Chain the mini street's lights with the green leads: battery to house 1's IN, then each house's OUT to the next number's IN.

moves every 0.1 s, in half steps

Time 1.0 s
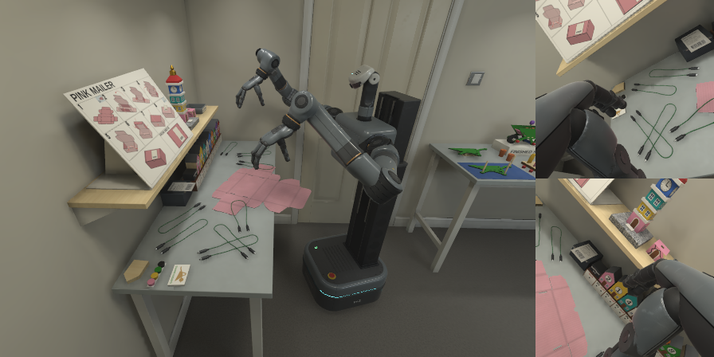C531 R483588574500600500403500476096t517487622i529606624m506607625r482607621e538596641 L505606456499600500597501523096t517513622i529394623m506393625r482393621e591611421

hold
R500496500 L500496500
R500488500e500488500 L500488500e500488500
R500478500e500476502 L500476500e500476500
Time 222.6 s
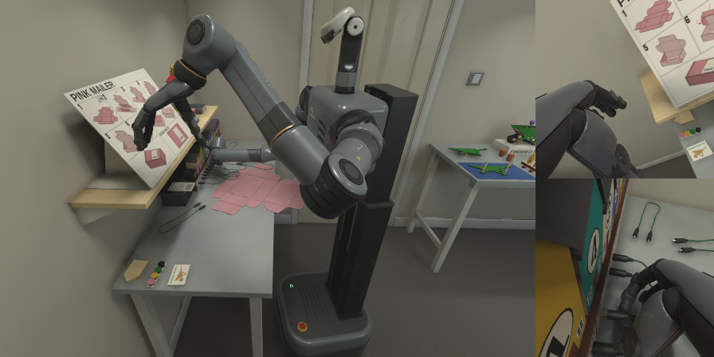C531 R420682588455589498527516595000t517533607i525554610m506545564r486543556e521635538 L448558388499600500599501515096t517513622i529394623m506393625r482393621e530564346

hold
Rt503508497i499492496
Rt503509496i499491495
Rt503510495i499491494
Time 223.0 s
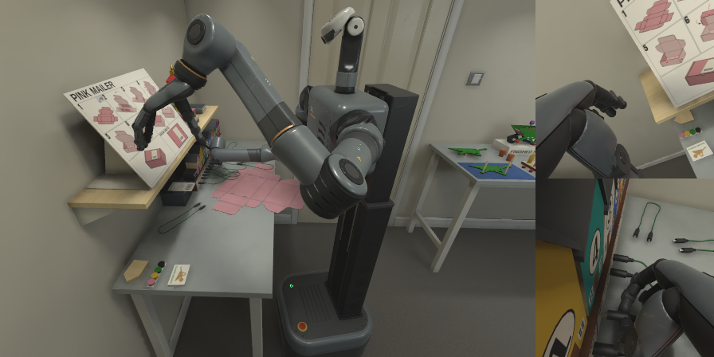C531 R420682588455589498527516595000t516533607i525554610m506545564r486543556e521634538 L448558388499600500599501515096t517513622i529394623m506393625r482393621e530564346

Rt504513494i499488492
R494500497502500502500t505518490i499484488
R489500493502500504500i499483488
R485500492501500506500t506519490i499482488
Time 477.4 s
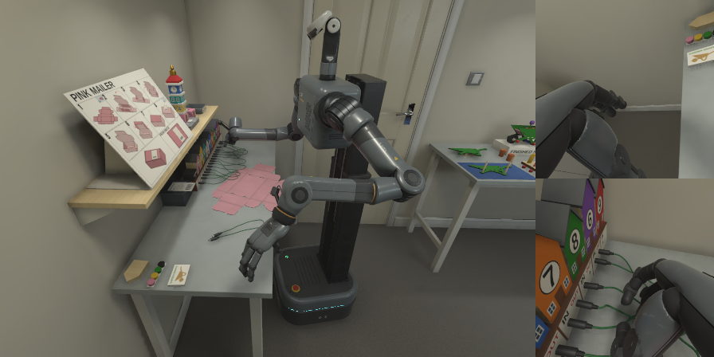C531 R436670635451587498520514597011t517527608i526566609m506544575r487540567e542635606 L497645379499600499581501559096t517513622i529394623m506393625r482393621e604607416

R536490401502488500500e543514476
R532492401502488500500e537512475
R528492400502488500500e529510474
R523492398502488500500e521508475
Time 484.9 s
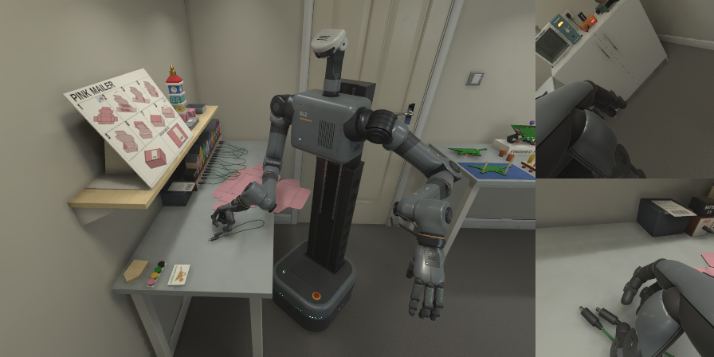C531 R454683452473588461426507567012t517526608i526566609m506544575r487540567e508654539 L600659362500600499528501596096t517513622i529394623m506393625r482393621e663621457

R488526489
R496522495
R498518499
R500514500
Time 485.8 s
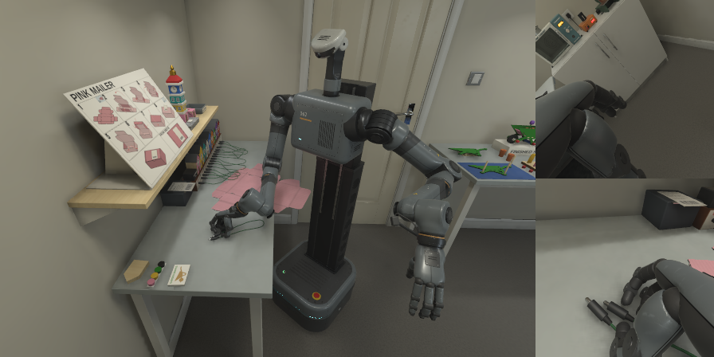C531 R452689450473588460426507567012t518527607i526566609m506544575r487540567e508654538 L600659362500600499528501596096t517513622i529394623m506393625r482393621e663621457

hold
R499504502
R500502500t499502501i500497500
Rt499505501i499495500
hold
R499504502t500504500i500495500
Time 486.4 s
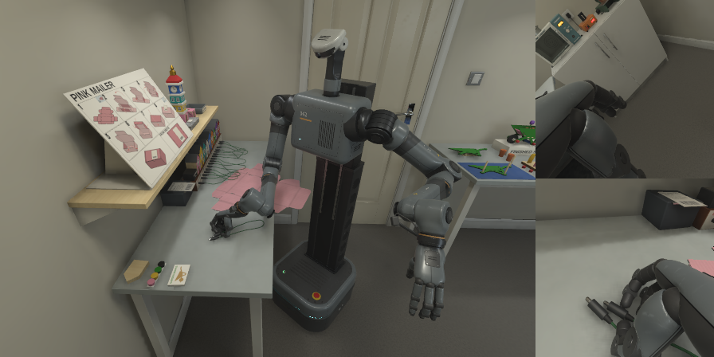C531 R453688450473588460426507567006t518530608i525561609m506544575r487540567e508654537 L600659362500600499528501596096t517513622i529394623m506393625r482393621e663621457

Ri500495500
Ri500495500
Rt499502500i499495500
Rt499504500i499495500
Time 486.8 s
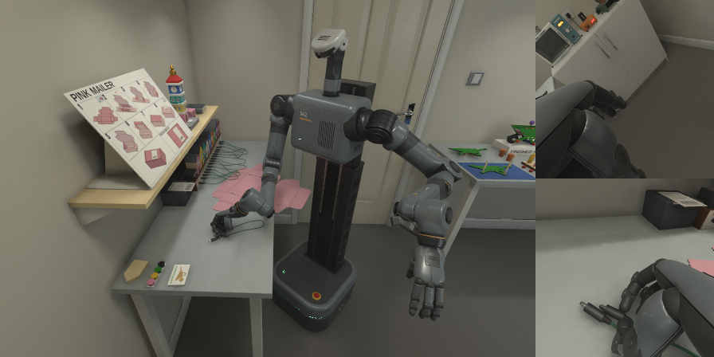C531 R453688450473588460426507567002t518531608i525555609m506544575r487540567e508654537 L600659362500600499528501596096t517513622i529394623m506393625r482393621e663621457

Rt499500500i500499500
Rt500503499i500497498m500500499r500500499
Rt500505498i500495497m500500497r500500497
R499502502
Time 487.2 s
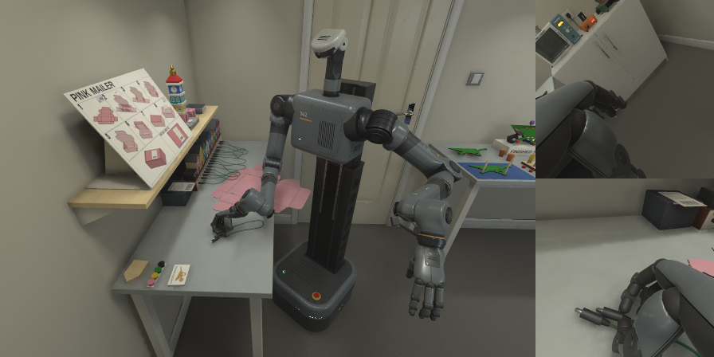C531 R453688450473588460426507567000t518532608i525554609m506544573r487541565e508654537 L600659362500600499528501596096t517513622i529394623m506393625r482393621e663621457

R499496502m500500497r500500497
R499490502m500500497r500500497
R499482502t501505498m500500497r500500497
R500480500m500500497r500500497
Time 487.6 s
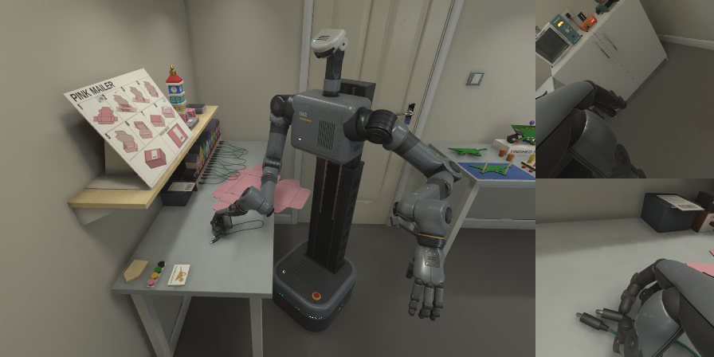C531 R452686450473588461426507567000t517532608i524553609m506544569r487541562e508654537 L600659362500600499528501596096t517513622i529394623m506393625r482393621e663621457

R500482500e491498499
R500490500m500500497r500501498
hold
hold
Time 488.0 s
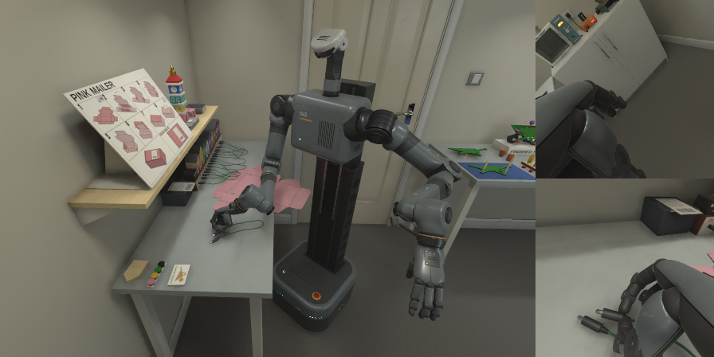C531 R452684450473588461426507567000t517532608i524553609m506544566r487541559e507654537 L600659362500600499528501596096t517513622i529394623m506393625r482393621e663621457

R500496500t501506498i499495497r500501499
R500490500t502510496i500492495
R500488500t502512495i499490494m500501499r500501499
R500488500m500501498r500500498
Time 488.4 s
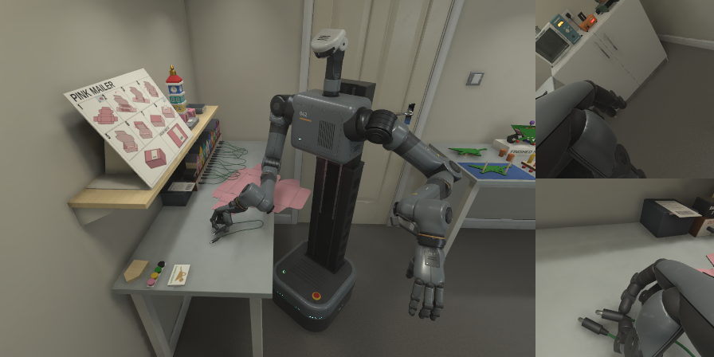C531 R452682450473588461426507567000t516532608i524553609m506545565r487543558e507654537 L600659362500600499528501596096t517513622i529394623m506393625r482393621e663621457

Rt503513494i499489493r500500498
hold
R500500500
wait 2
R500508500
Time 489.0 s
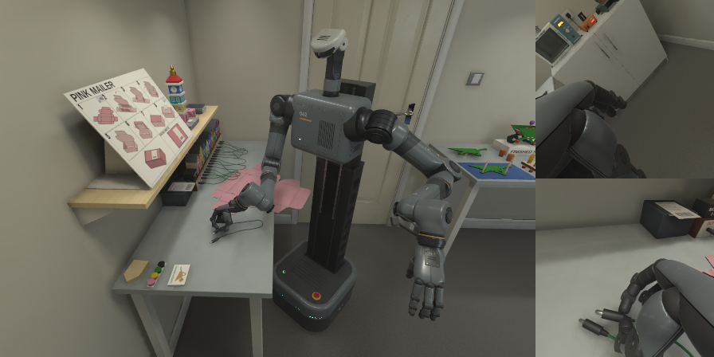C531 R452682450472588461426507567000t516533608i524553609m506545564r486542556e507654537 L600659362500600499528501596096t517513622i529394623m506393625r482393621e663621457

R500516500
R500526500
R500528500
R501522503
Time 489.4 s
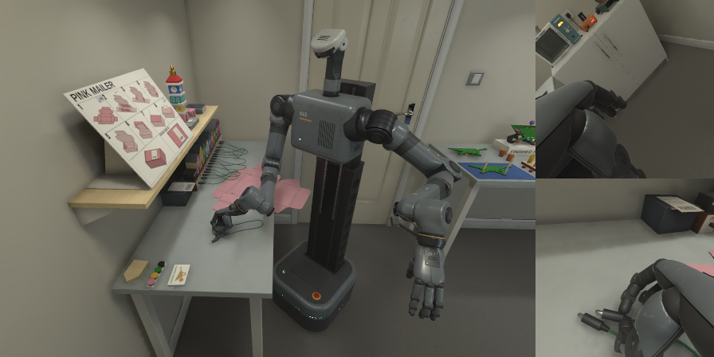C531 R452686450472588461426507567000t516533608i524553609m506545564r486542556e507654537 L600659362500600499528501596096t517513622i529394623m506393625r482393621e663621457

R502514501
hold
R500502500
hold
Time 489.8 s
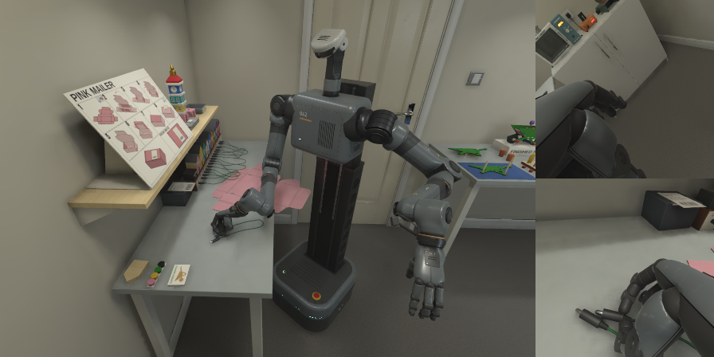C531 R453688450472588461426507567000t516533608i524553609m506545564r486542556e507654538 L600659362500600499528501596096t517513622i529394623m506393625r482393621e663621457

hold
Rt503511495i499491494r500500501
Rt502504497i500500497m500499504r500499504
Rt502497500i501509499m500499508r500500507
Rt501494501i501512500m500501508r500500507
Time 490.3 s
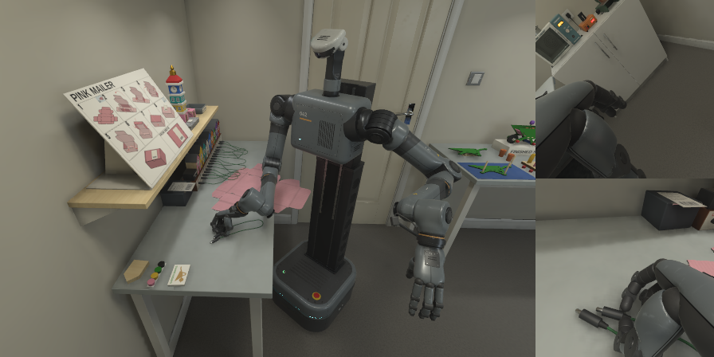C531 R452688450473588461426507567002t517532607i525558607m506544570r487542562e507654538 L600659362500600499528501596096t517513622i529394623m506393625r482393621e663621457

Rt501493501i501512502m500500506r500499505
Rt500496500i500506501m500500504r500498504
Ri500501500
hold
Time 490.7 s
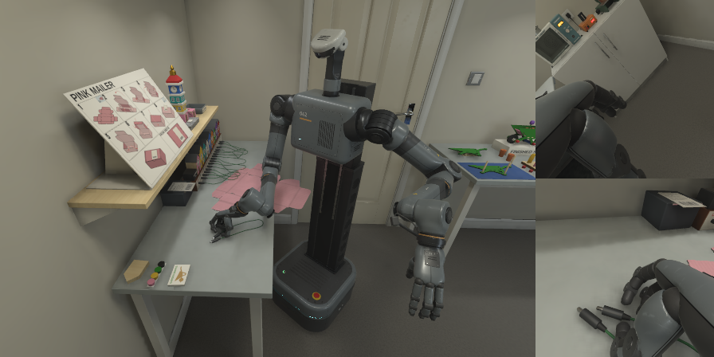C531 R452688450473588461426507567012t517527608i526566609m506544575r487540567e507654538 L600659362500600499528501596096t517513622i529394623m506393625r482393621e663621457

hold
R500504500
hold
hold
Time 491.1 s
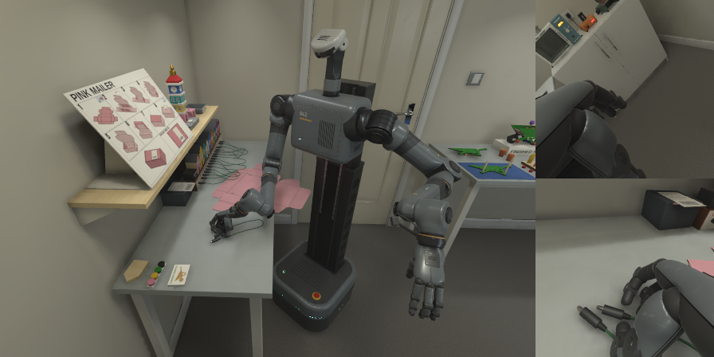C531 R452689450472588461426507567011t518527607i526566609m506544575r487540567e507654538 L600659362500600499528501596096t517513622i529394623m506393625r482393621e663621457

hold
hold
R497502498
R494502494
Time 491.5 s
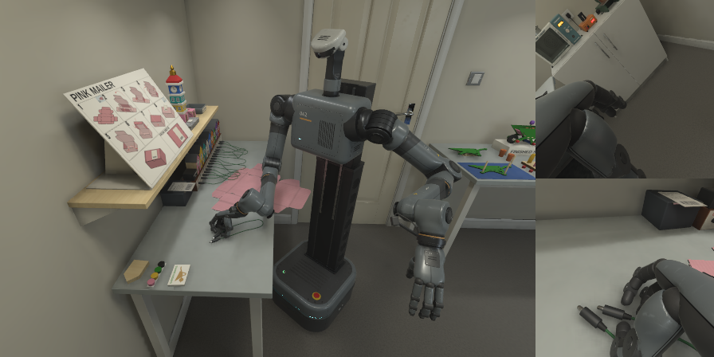C531 R452689450472588461426507567011t518527607i526566609m506544575r487540567e507654537 L600659362500600499528501596096t517513622i529394623m506393625r482393621e663621457

R494502494
R498504496
R498504499
Rt499499501
Rt500502501i500498500
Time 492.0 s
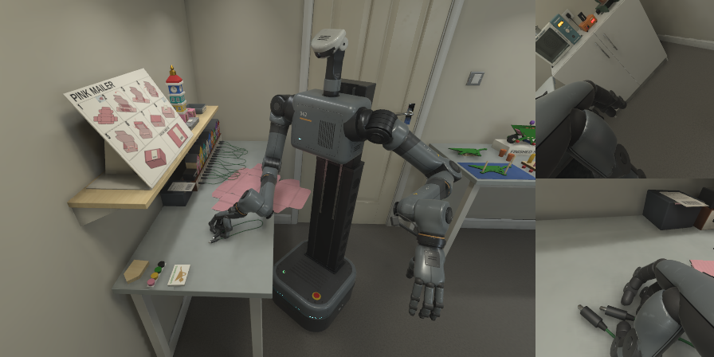C531 R452689449473588460426507567011t518527607i526566609m506544575r487540567e507654537 L600659362500600499528501596096t517513622i529394623m506393625r482393621e663621457

Rt500504500i500495500
hold
Ri500495500
Rt499502501i499495500
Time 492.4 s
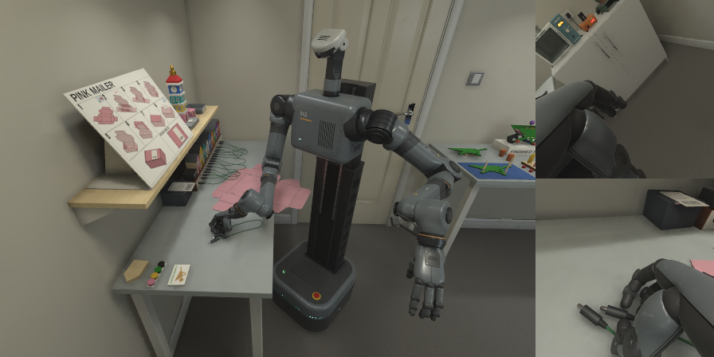C531 R452689449473588460426507567005t518531607i525560609m506544575r487540567e507654537 L600659362500600499528501596096t517513622i529394623m506393625r482393621e663621457

Ri499495500
Rt499502501i499495500
Rt499500500i500499500
Rt500501500i500498499m500500499r500500499
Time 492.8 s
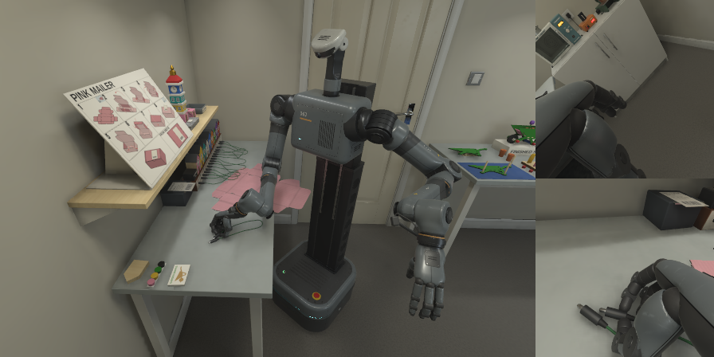C531 R452689449473588460426507567002t518532607i525556609m506544575r487540567e507654537 L600659362500600499528501596096t517513622i529394623m506393625r482393621e663621457

Rt500504499i500496498m500500497r500500497
hold
R499502502m500500497r500500497
R499498502i500496498m500500497r500500497
